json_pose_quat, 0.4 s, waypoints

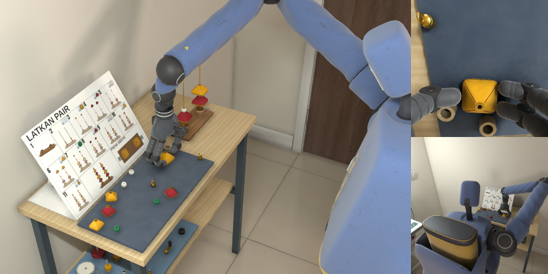R 761 -40 780, 0 0 -100, 13 99 0, 47, tips 0 -36 158, 15 34 160, -15 34 160. Base. Camera -3 1176 1945, 36 -71 -60, -89 -46 1
{"arm": {"position": [0.761, -0.040, 0.780], "rotation": [0.001, 0.064, 0.998, 0.002], "gripper": 0.047, "thumb": [0.000, -0.036, 0.158], "index": [0.015, 0.034, 0.160], "middle": [-0.015, 0.034, 0.160]}, "base": [0.000, 0.000, 0.000]}

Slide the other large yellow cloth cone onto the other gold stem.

{"arm": {"position": [0.761, -0.040, 0.778], "rotation": [0.002, 0.064, 0.998, 0.002], "gripper": 0.042, "thumb": [0.000, -0.033, 0.158], "index": [0.015, 0.030, 0.160], "middle": [-0.015, 0.030, 0.160]}}
